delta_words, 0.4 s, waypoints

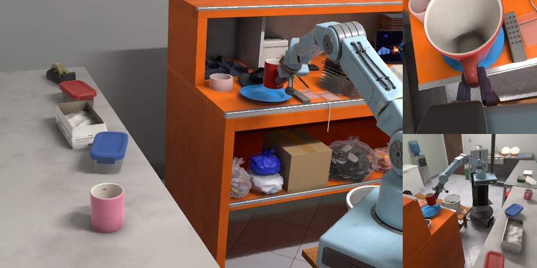R 308 606 1934, -21 73 65, 95 0 31, 14. Base. Camera 1601, 2 39 92, 100 -5 0

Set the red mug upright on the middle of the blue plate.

R left 16 down 27 away 39 tipaway 1 cw 3 close 14 B500500500
